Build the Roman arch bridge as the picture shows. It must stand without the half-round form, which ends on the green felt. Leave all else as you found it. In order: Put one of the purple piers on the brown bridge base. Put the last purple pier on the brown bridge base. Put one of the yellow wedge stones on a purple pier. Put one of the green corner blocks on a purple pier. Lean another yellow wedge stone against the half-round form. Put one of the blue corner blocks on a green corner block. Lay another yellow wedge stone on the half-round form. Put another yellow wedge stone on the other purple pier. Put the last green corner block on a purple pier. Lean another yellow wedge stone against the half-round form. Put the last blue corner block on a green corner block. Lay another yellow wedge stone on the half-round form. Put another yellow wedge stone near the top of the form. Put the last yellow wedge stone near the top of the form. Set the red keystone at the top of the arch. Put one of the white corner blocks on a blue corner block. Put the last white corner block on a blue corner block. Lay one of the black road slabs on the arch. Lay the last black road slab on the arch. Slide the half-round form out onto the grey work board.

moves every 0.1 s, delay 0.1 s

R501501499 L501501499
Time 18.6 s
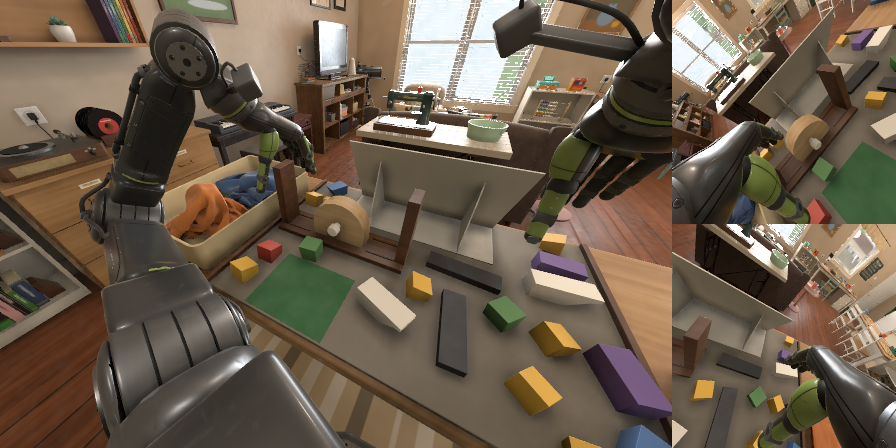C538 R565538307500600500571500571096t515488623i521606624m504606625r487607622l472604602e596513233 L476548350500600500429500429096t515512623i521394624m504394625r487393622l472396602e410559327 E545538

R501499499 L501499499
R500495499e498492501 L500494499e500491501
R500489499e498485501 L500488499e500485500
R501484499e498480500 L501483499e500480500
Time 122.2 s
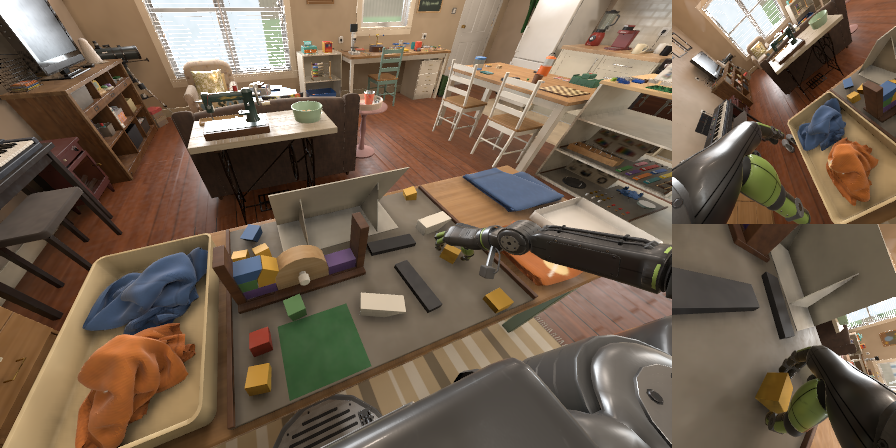C545 R592641362523594526424500565055t515512625i524582626m507582626r490540566l479539559e626558276 L380546258500600500535500406096t515512623i523394624m506394625r490460566l479461560e372557189 E480545

Rt500504500i500495500m500494500
Rt500504500i500495500m500494500
Rt500504500i500494500m500494500
Rt500504500i500494500m500494500
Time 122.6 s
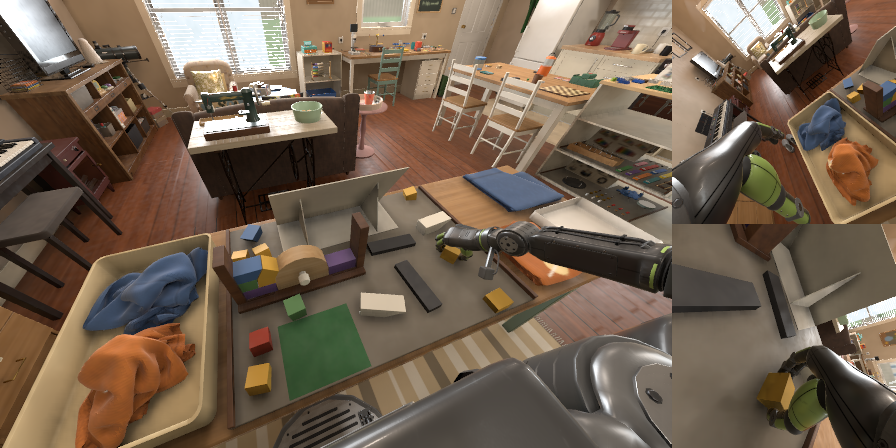C545 R592642362523594526424500565045t515516625i524576626m507575626r490540566l479539559e626558277 L380546258500600500535500406096t515512623i523394624m506394625r490460566l479461560e372557189 E480545

Rt499500500i500497500m500499499
Rt500507499i500497499m500496498r500500499
Rt501515497i499495498m499494497r500500497l500500498
R499500500t502520496i499492498m499491497
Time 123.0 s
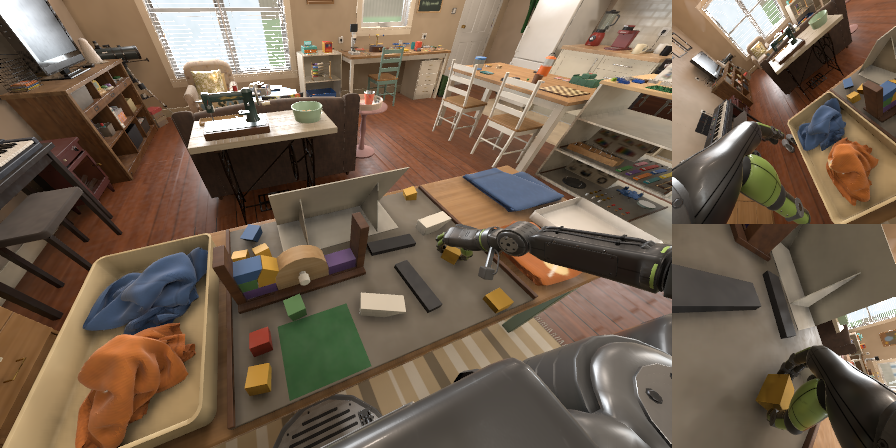C545 R592642362523594526424500565041t515516625i524573626m507573625r490540566l479539559e626558277 L380546258500600500535500406096t515512623i523394624m506394625r490460566l479461560e372557189 E480545

R499492500r500500497l501500497
R497482500499500501500t501518497i499491499m500490498r500500497
R483474496r500500497l501501498
R469469492500500500500r500500497l500500498
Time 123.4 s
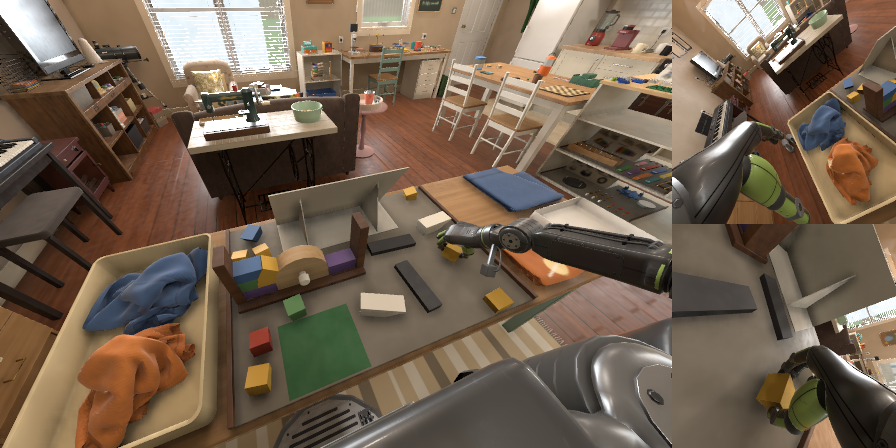C545 R591638362522594526424500565040t516518624i524573625m506573625r490540562l479539556e627558274 L380546258500600500535500406096t515512623i523394624m506394625r490460566l479461560e372557189 E480545

R459466490
R455464489m500491497r500501497l500500498
R454464489
R454466489
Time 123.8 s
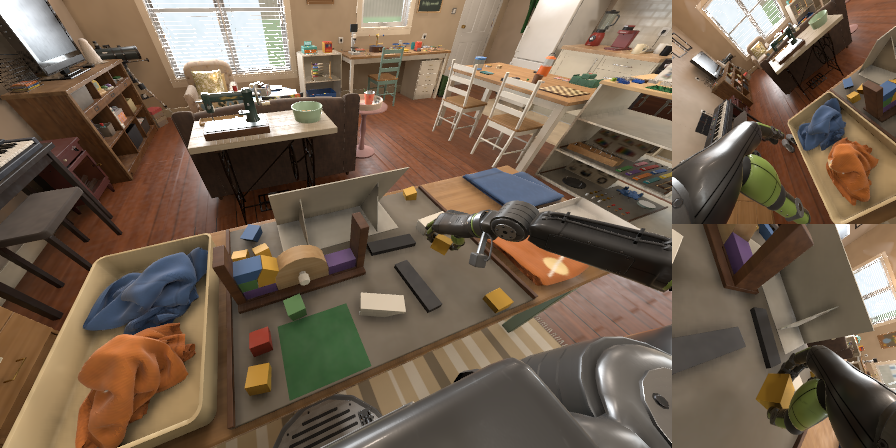C545 R573620357522594526424500565040t516517624i523573626m506572626r491540558l479540553e627557274 L380546258500600500535500406096t515512623i523394624m506394625r490460566l479461560e372557189 E480545

R453466488r499501499l500501498
R453466487
R453467486
R452469485r500501499l500501499
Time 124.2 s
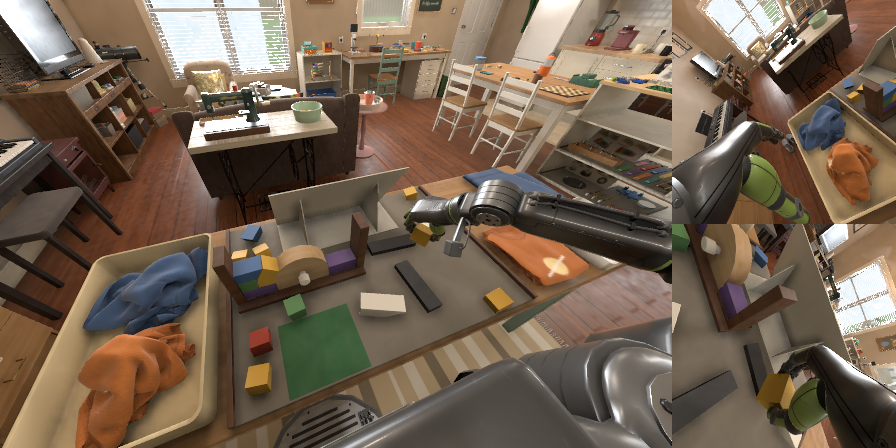C545 R552605351522594526424500565040t516517624i523572626m507572626r490541557l478541551e623555285 L380546258500600500535500406096t515512623i523394624m506394625r490460566l479461560e372557189 E480545

R450472485e478482543 Le499496501
R449475484e470475546
R447480485
R446487485499501500500
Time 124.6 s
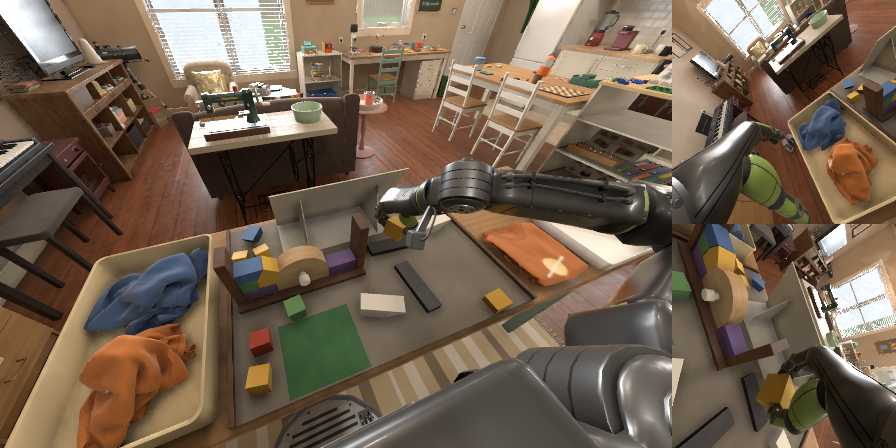C545 R533594345522594526424500565040t516517624i523572626m507572626r490542556l478542551e615549299 L380546258500600500535500406096t515512623i523394624m506394625r490460566l479461560e372558189 E480545

R444494487495505504500
R443501491491509509500
R443506495488512513500e450489531
R444509496487514515500
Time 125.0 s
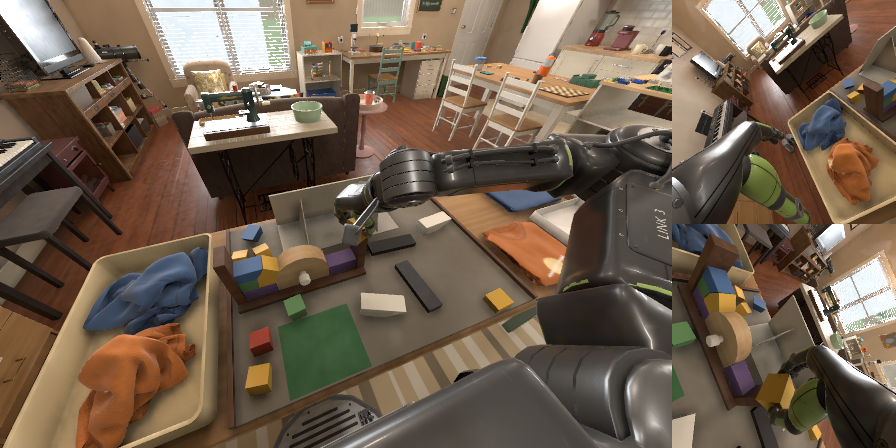C545 R509590339518597518429500570040t516517624i523572626m507572626r490542556l478542551e594541318 L380546258500600500535500406096t515512623i523394624m506394625r490460566l479461560e373557189 E480545

R445512497488515516500
R446515498489515517500
R449519500490514517500e462515514
R452522500491514517500
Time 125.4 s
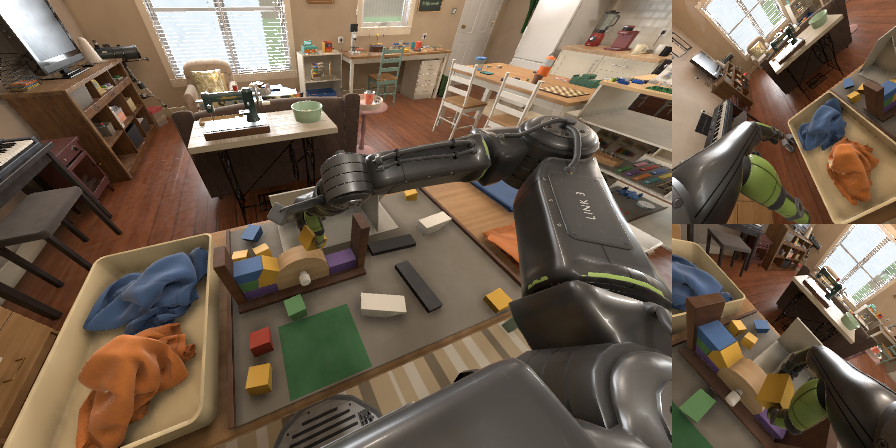C545 R483595337497600498446501584040t516517624i523572626m507572626r490542556l478542551e574543328 L380546258500600500535500406096t515512623i523394624m506394625r490460566l479461560e373557189 E480545

R461524499493512516500
R471524499495510514500
R483521500497508510500
R493516500498505507500
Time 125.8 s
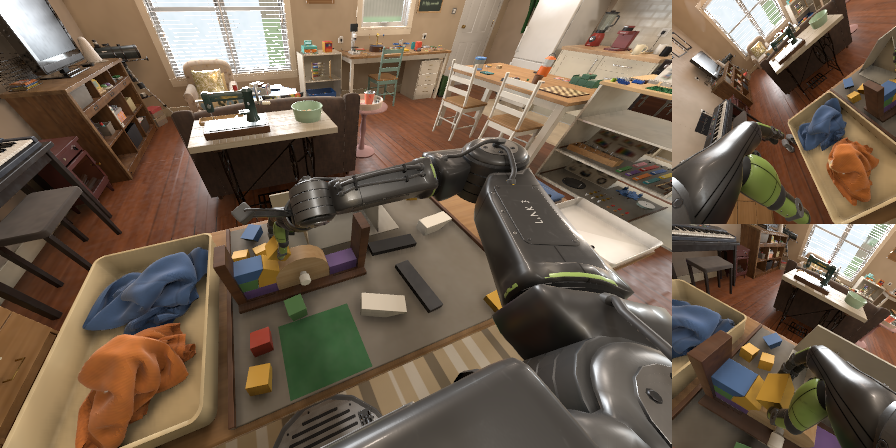C545 R464604336474596488462501592040t516517624i523572626m507572626r490542556l478542551e562553332 L380546258500600500535500406096t515512623i523394624m506394625r490460566l479461560e373557189 E480545

R499509500
hold
hold
hold
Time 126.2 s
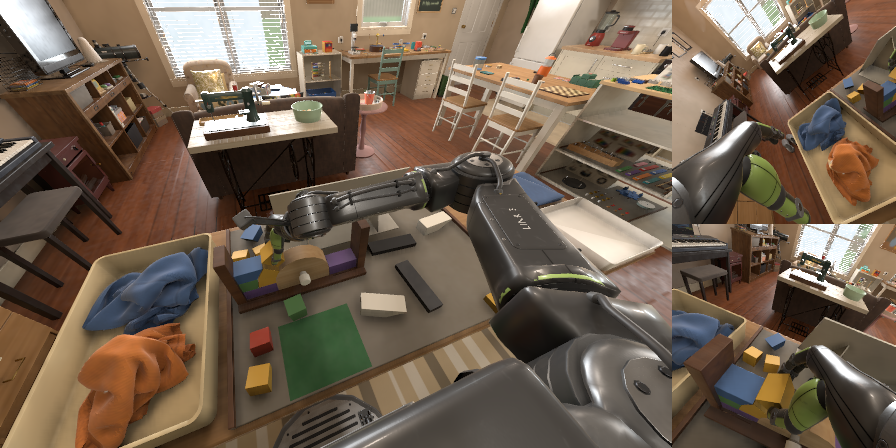C545 R461608337468594488466500594040t516517624i523572626m507572626r490542556l478542551e561557332 L380546258500600500535500406096t515512623i523394624m506394625r490460566l479461560e373557189 E480545

hold
hold
R503500499
R504500498t500518496r500501500
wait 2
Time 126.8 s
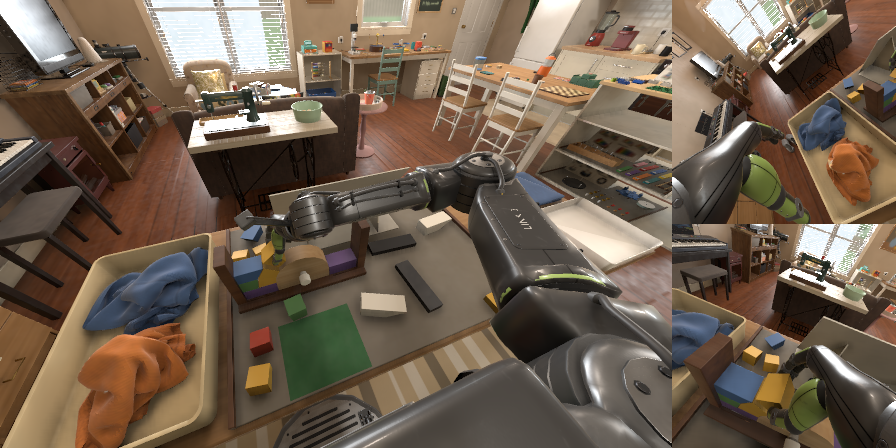C545 R462608336468594488466500594040t515517624i523572626m507572626r490543556l478542551e562557332 L380546258500600500535500406096t515512623i523394624m506394625r490460566l479461560e373557189 E480545

R501501500500501500500
hold
R501502499
R500506499501500500500
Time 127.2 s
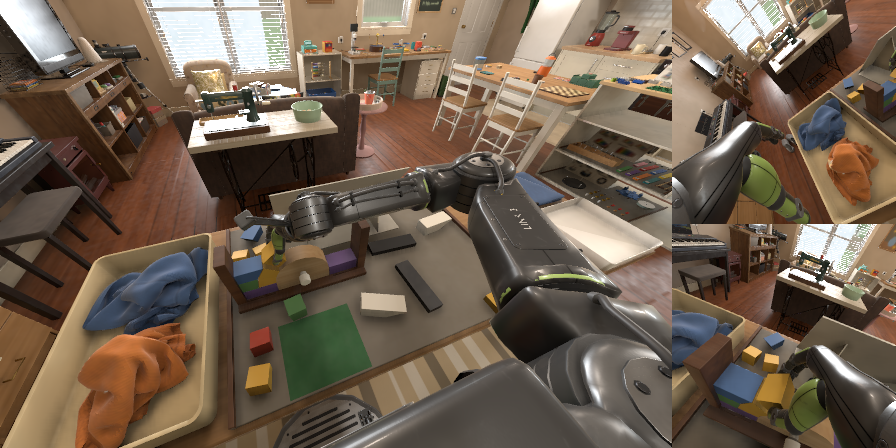C545 R462608336468594488467500594040t515517624i523572626m507572626r490543556l478542551e562557332 L380546258500600500535500406096t515512623i523394624m506394625r490460566l479461560e373557189 E480545

R500509499
R500509500501499500500e497500500
R500508500501499500500e497499500
R501506499501500500500e497500500
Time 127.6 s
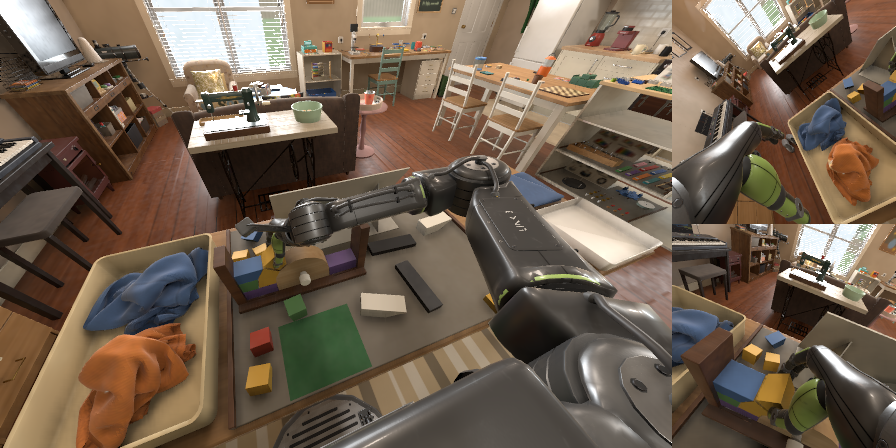C545 R462612336468594489466499594040t515517624i523572626m507572626r490543556l478542551e561560332 L380546258500600500535500406096t515512623i523394624m506394625r490460566l479461560e373558189 E480545

R501505499e498500500
R501502499e498499500
Re499498500
hold
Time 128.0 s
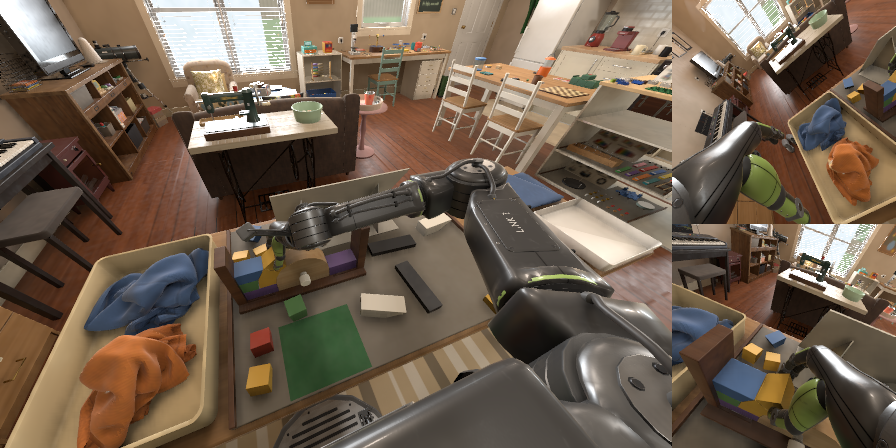C545 R461614336468594490466499594040t515517624i523572626m507572625r490543556l478542551e561560332 L380547258500600500535500406096t515512623i523394624m506394625r490460566l479461560e373558189 E480545

hold
Rt501511499i500495499m500495499
Rt500502500i500499500m500499500
Rt500498500i500502500m500502500
Rt500497500i500504500m500504500
Rt500493500i500510500m500510500r500499501l500499501
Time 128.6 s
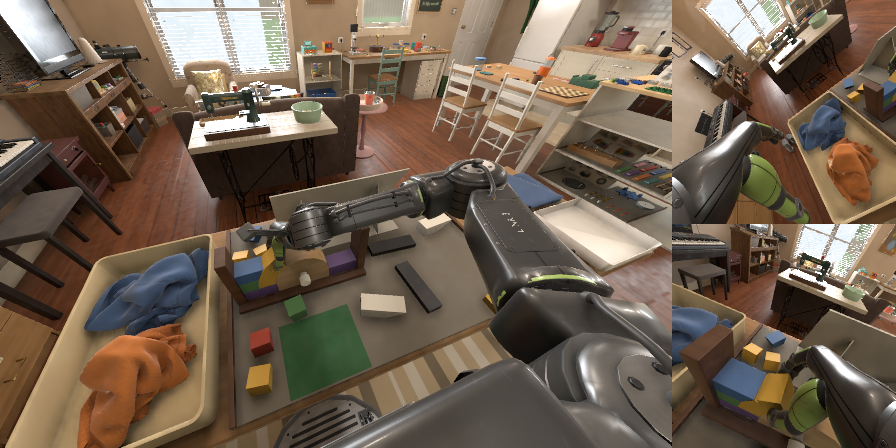C545 R462614336468594490466499594044t515515624i524574626m507574626r490543556l478542551e561561332 L380547258500600500535500406096t515512623i523394624m506394625r490460566l479461560e373558189 E480545

Rt500490500i500511500m500512500r500498504
Rt500495500m500508500l500499504
Rr500499507l501499503
R501497499l501499506
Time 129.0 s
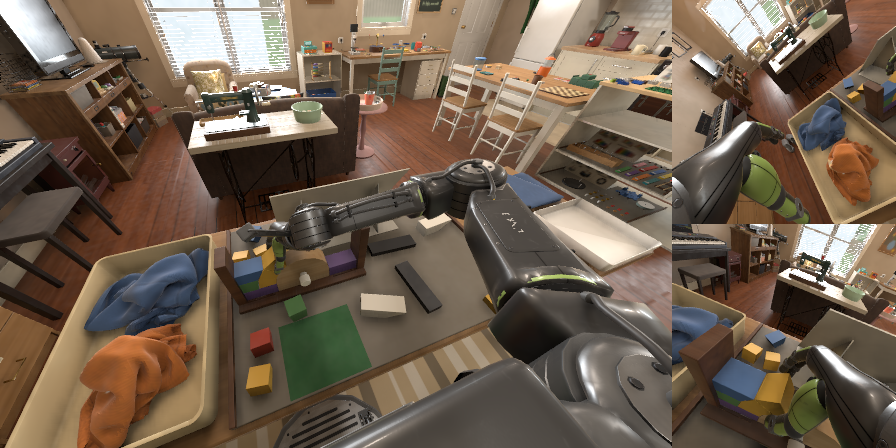C545 R462614336468594490466499594063t515508624i524585626m507585626r490541561l478540554e561561332 L380547258500600500535500406096t515512623i523394624m506394625r490460566l479461560e373558189 E480545

R501488499r500500504
R505478500r500500502l500499504
R514470502l500500502e514477498 Le499497501
R527469503r500500501e528477495
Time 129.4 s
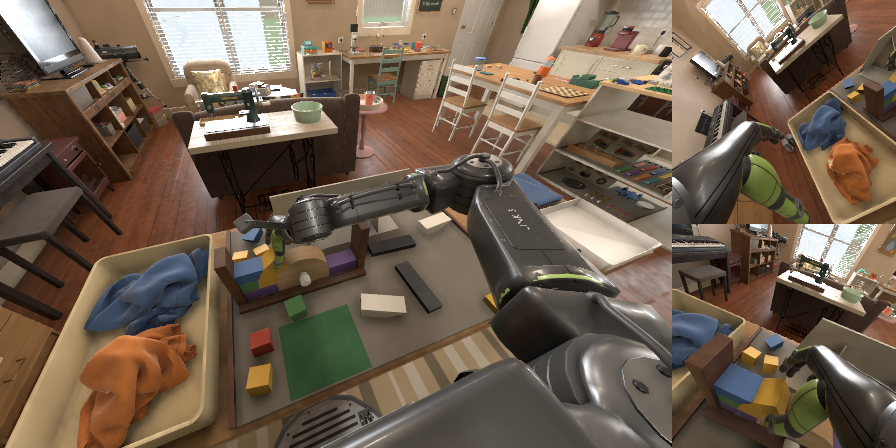C545 R463607336468594490466499594063t515508624i524586626m507585626r490540565l479539559e562558332 L380547258500600500535500406096t515512623i523394624m506394625r490460566l479461560e373558189 E480545

R543475504e544483488
R555482506501500499500e554486482
R559489505501500495500e553488478
R558487506503499492500
